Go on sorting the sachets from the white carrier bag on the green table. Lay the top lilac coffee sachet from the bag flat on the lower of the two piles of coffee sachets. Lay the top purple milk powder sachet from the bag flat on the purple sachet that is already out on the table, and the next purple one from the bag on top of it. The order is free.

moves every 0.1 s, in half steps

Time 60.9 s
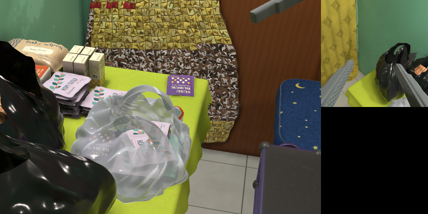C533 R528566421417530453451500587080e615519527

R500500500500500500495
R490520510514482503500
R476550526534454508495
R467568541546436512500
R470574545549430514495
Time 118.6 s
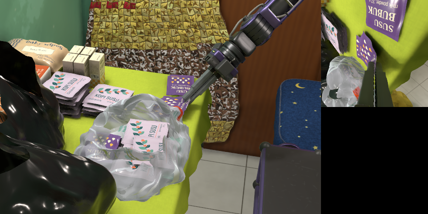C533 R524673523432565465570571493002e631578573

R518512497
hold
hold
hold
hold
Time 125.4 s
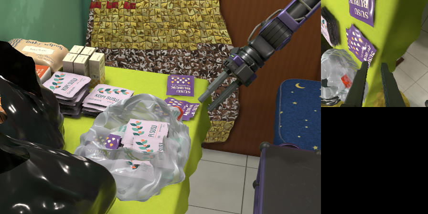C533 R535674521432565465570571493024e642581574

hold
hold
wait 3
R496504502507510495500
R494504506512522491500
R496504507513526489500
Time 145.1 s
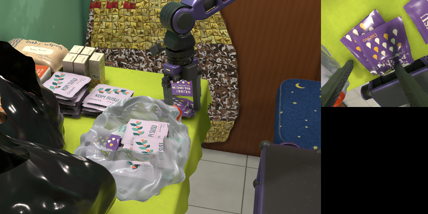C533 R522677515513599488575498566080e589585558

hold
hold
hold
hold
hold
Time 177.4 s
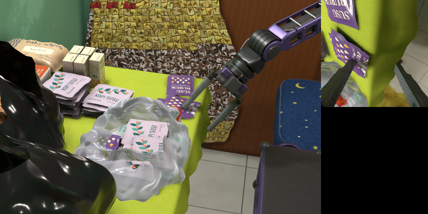C533 R530683518436571471577562483078e648613573

hold
hold
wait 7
R500504500
R500508500
R505506499
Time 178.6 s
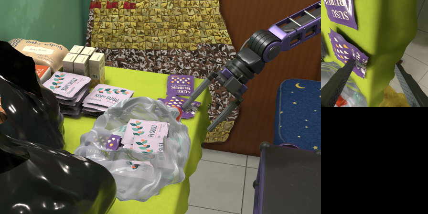C533 R530683518436571471576562483079e648614573

R513504498
R516504496
R518504497
R518504497499500497500
R518504497
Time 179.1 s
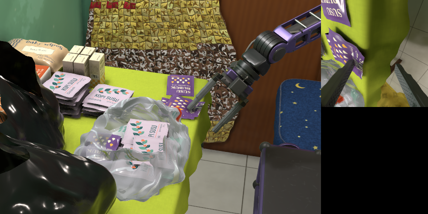C533 R534683517436571471576562483079e651614572

R516504496
R517504498
R518504497
R516504496
R511504497
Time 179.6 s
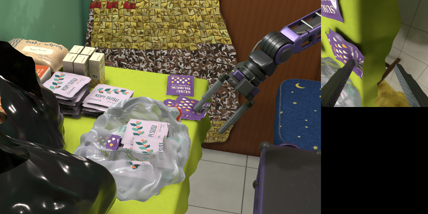C533 R538683516436571471576562483079e655614572

hold
hold
hold
hold
hold
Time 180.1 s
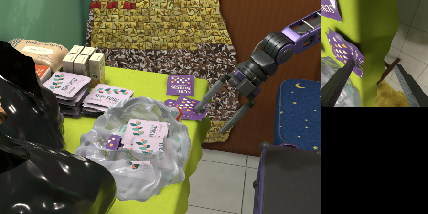C533 R538683516436571471576562483079e655614572

hold
hold
hold
hold
hold
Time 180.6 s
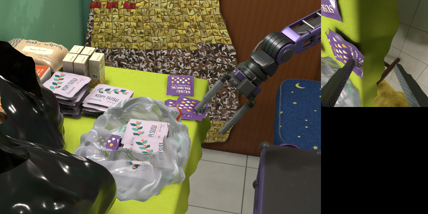C533 R538683516436571470576562483079e655614572

hold
hold
hold
hold
hold
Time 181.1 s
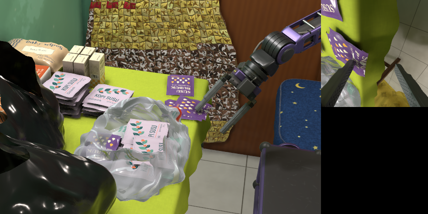C533 R538683516436571470576563483079e656614572

hold
hold
hold
hold
hold
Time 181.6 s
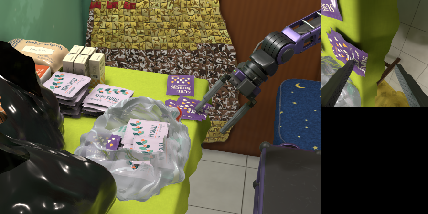C533 R538683516436571470576563483079e655614572

hold
hold
hold
hold
hold
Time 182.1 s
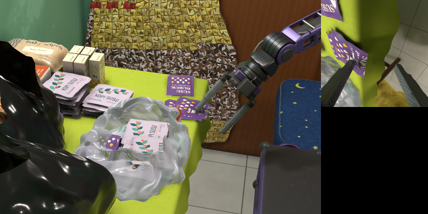C533 R538683516436570470576563483079e655614572

hold
hold
hold
hold
hold
hold
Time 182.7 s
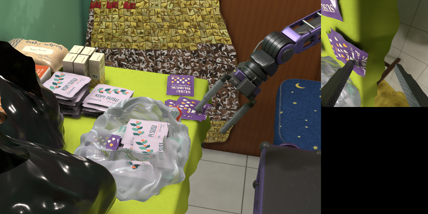C533 R538683516436570470576563483079e655614572

hold
hold
hold
hold
hold
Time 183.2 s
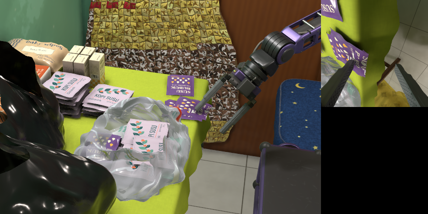C533 R538683516436571470576563483079e655614572

hold
hold
hold
hold
hold
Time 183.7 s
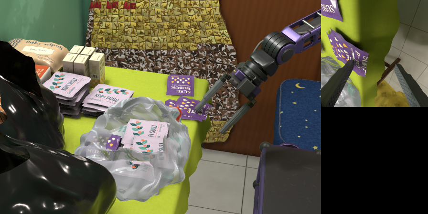C533 R538683516436571471576563483079e655614572

hold
hold
hold
hold
hold
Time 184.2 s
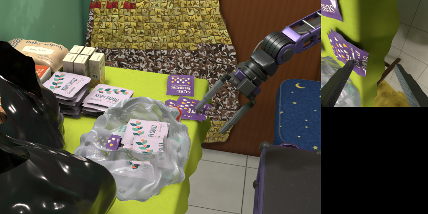C533 R538683516436571470576563483079e656614572

hold
hold
hold
hold
hold
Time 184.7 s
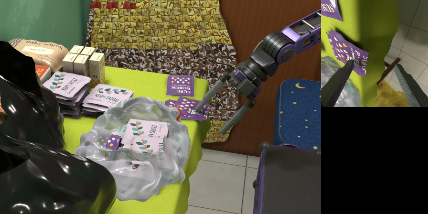C533 R538683516436571470576562483079e655614572

hold
hold
hold
hold
hold
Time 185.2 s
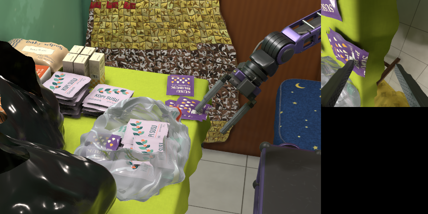C533 R538683516436571470576562483079e655614572

hold
hold
hold
hold
hold
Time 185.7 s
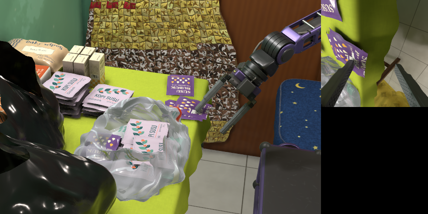C533 R538683516436571470576562483079e655614572

hold
hold
hold
hold
hold
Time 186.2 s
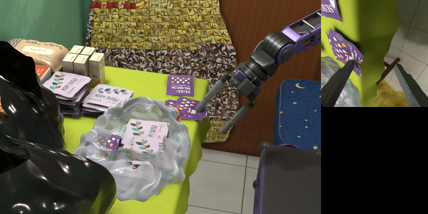C533 R538683516436571470576562483079e655614572

hold
hold
hold
hold
hold
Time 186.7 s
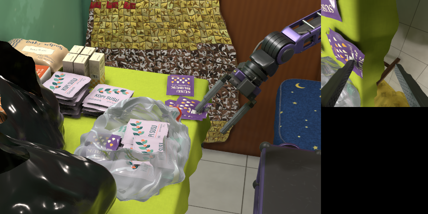C533 R538683516436571470576562483079e655614572

hold
hold
hold
hold
hold
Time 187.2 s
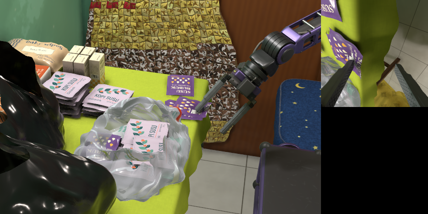C533 R538683516436571470576562483079e655614572

hold
hold
hold
hold
hold
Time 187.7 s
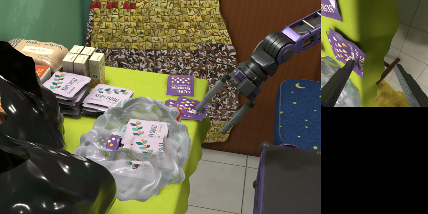C533 R538683516436571470576562483079e655614572

hold
hold
hold
hold
hold
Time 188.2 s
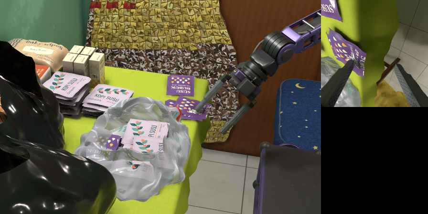C533 R538683516436571470576562483079e655614572

hold
hold
hold
hold
hold
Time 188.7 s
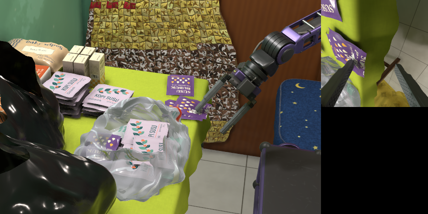C533 R538683516436571470576562483079e655614572

hold
hold
hold
hold
hold
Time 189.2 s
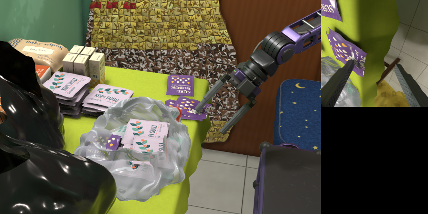C533 R538683516436571470576562483079e655614572

hold
hold
hold
hold
hold
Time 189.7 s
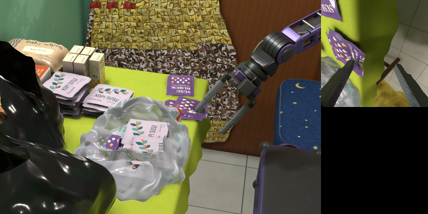C533 R538683516436571470576562483079e655614572

R500494500
R499488502501500498493
R494490503501500505500
R488498505504500514486
R486496504503500518500
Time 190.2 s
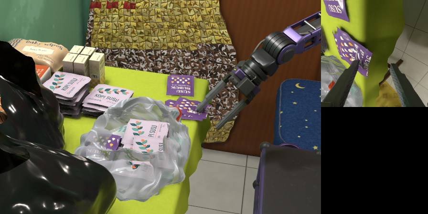C533 R536682517432567472573567484060e657615571

R485488503503500518488
R486486504503500518500
R486488504503500518492
R488492505
R489494503
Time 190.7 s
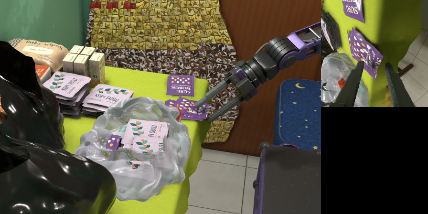C533 R533678518423558473563576486040e661623568

hold
hold
hold
hold
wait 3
R497496501502500501495
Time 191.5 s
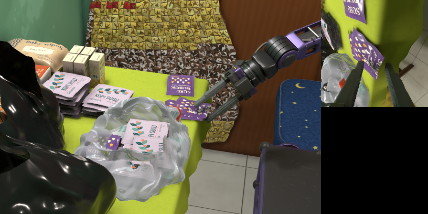C533 R532678518423558473563576486040e661622568

R496492500502500501486
R496492500
R497492501500500500491
R500494500
R498494499
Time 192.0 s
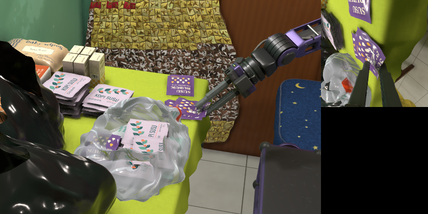C533 R532676518423558474563577487017e660622569

hold
hold
R500498500499500502491
hold
R495494501501500503495
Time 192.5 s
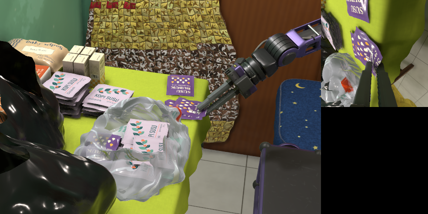C533 R532677518424559473564576486009e660621569

R495494501501500503495
hold
hold
hold
hold
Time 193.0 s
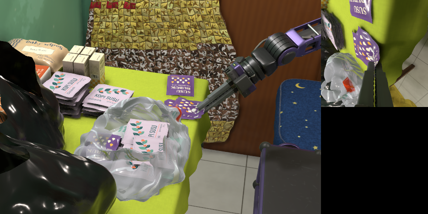C533 R532676518423558473563577486002e660622569

hold
hold
hold
hold
hold
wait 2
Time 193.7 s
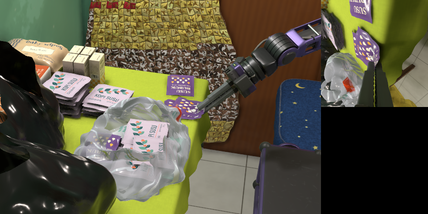C533 R532676518423558474563577486002e660622569

hold
hold
hold
hold
hold
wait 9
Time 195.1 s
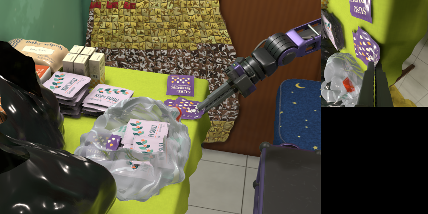C533 R532676518423558474563577486002e660622569

hold
hold
hold
hold
hold
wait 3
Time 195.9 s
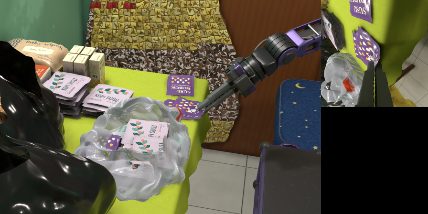C533 R532676518423558474562577486002e660622569

hold
hold
hold
hold
hold
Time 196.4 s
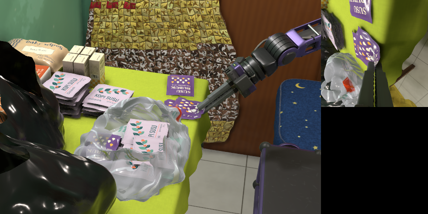C533 R532676518423558474563577486002e660622569

hold
hold
hold
hold
hold
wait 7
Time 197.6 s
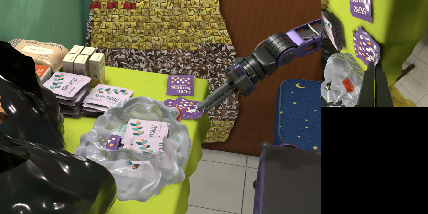C533 R532676518423558474563577486002e660622569

hold
hold
hold
hold
hold
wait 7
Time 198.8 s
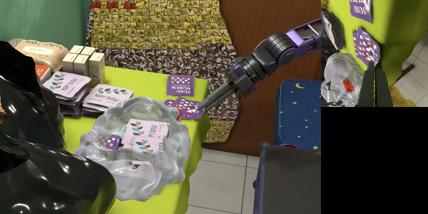C533 R532676518423558474563577486002e660622569

hold
hold
hold
hold
hold
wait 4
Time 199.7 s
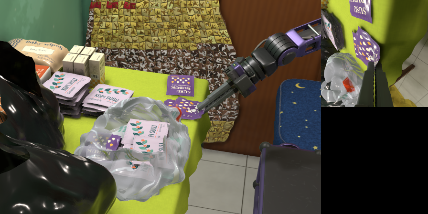C533 R532676518423558474563577486002e660622569

hold
hold
hold
hold
hold
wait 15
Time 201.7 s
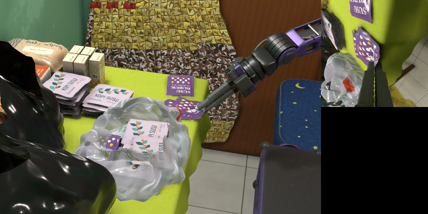C533 R532676518423558474563577486002e660622569

hold
hold
hold
hold
hold
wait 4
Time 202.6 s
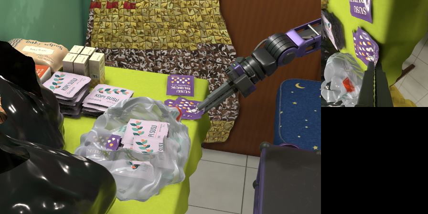C533 R532676518423558474562577486002e660622569

hold
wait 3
R496482500498500492500
R492462502497500485500e466440524
R489454503496500479500e453420526
R484450504493500475500e438400524
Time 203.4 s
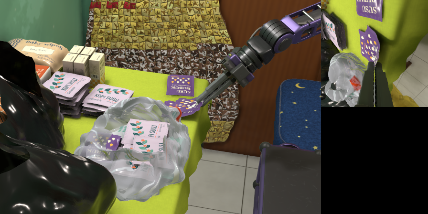C533 R530670519429565472570570485002e654611573

R475450507494502471500e427394518
R473450507493504468500
R472454509491508467500
R473460510490512469500
R475466511489516471500
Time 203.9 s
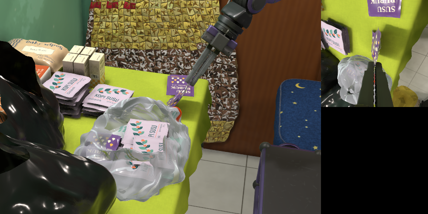C533 R523657521449581471586546476002e635587574

R478470510488520472500
R484476512488522477500
R489482515488526481500
R491488516489528482500e486488497
R495492513488530484500
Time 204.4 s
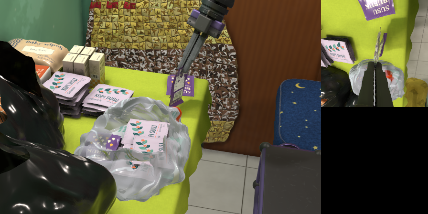C533 R519651525460587471585523452002e626580573

R497494514488530484500
R497494514489530487500
R497494514489530487500
R499494513487530486500
R499496513486530488500e498498499
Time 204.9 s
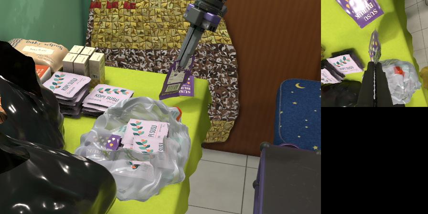C533 R518649528464589472569505428002e624576571

R498496515485530489500
R499496513484530488500
R499496513484530488500
R501498514484528491500
R501498514483528493500
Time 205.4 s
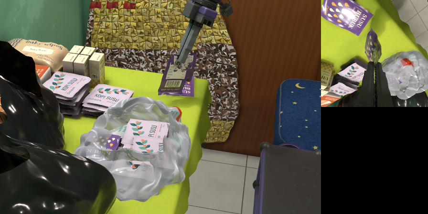C533 R518648532465589469545487412002e625576571

R501498514481530494500e513512505
R503500515481530494500e515518506
R503500515481528494500e518514505
R501500514480528495500
R503500515480528495500
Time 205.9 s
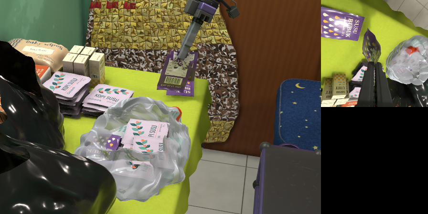C533 R518648536461585464519469407002e629579573

R503500515480528495500
R501502514480530495500
R501502514480528495500
R502500508488516498500
hold
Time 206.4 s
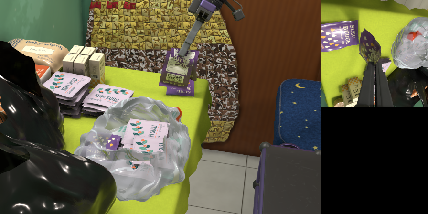C533 R519649540455580460495453412002e634581574

hold
hold
hold
hold
hold
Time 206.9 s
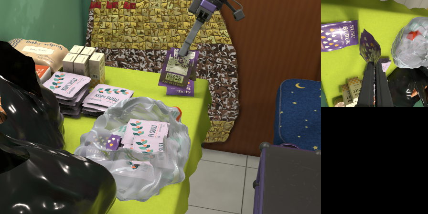C533 R519649540455580460495453412002e634580574

hold
hold
hold
hold
hold
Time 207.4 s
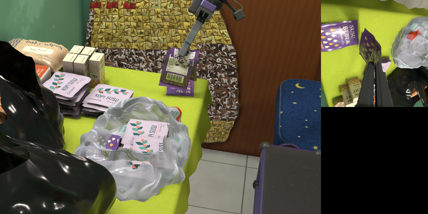C533 R519649540455580460495453412002e634580574

hold
hold
hold
hold
hold
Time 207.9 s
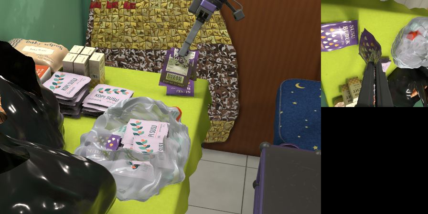C533 R519649540455580460495453412002e634580574

hold
hold
hold
hold
hold
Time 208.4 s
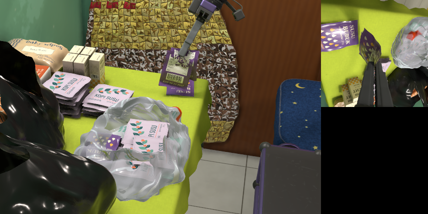C533 R519649540455580460495453412002e634580574

hold
hold
hold
hold
hold
